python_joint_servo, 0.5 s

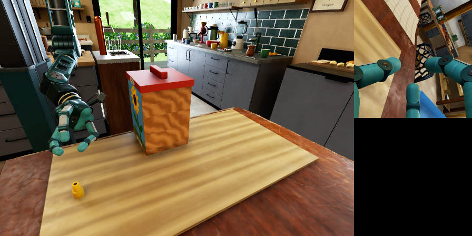R joints 87 7 73 59 -43 1, 181 -537 141, 9 -97 -21, -85 -19 49, 36, tips 0 -27 152, 23 13 152, -22 13 153. Torso joints 824. Base. Camera 353 -915 400, 21 85 -48, 98 -22 3
arm.servo_j([1.510, 0.115, 1.280, 1.023, -0.745, 0.019])
arm.gripper.move(0.036)
arm.move_thumb(0.000, -0.027, 0.152)
arm.move_index(0.023, 0.013, 0.152)
arm.move_middle(-0.022, 0.013, 0.153)
torso.move(0.824)
base.move(0.000, 0.000, 0.000)

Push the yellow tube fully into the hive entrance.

arm.servo_j([1.510, 0.114, 1.290, 1.015, -0.749, 0.030])
arm.move_thumb(0.000, -0.026, 0.153)
arm.move_middle(-0.022, 0.014, 0.153)
torso.move(0.773)
